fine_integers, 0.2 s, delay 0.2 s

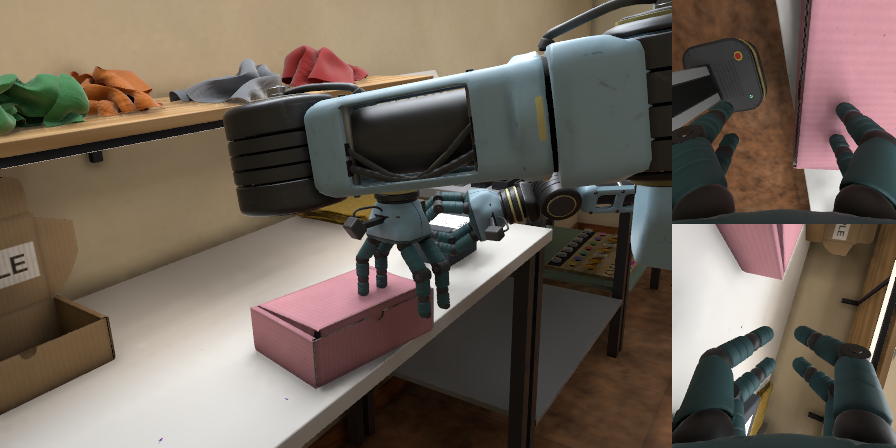R 495 -190 112, 85 43 -29, 17 29 94, 19, tips 19 -18 131, 19 18 131, -19 17 131, -19 -16 131. L 411 20 93, -4 1 -100, 98 -19 -4, 98, tips 19 58 131, 19 -57 131, -19 -57 131, -19 58 131. Base. Camera 7 653 428, 60 -74 -30, -79 -62 -5
49533,-18967,11157,9173,18600,12321,1904,1861,-1752,13108,1857,1771,13117,-1857,1674,13124,-1857,-1633,13109,41106,2018,9263,-23968,-19727,385,9838,1862,5779,13109,1857,-5679,13126,-1857,-5723,13114,-1857,5780,13096,0,0,0

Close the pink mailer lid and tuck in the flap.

43586,-29737,8501,13289,13494,11092,1606,1861,-1654,13108,1857,1620,13117,-1857,1639,13129,-1857,-1594,13111,40947,2136,8082,-23941,-19729,423,9751,1867,5711,13130,1857,-5601,13171,-1857,-5732,13106,-1857,5672,13102,-2,-14,0
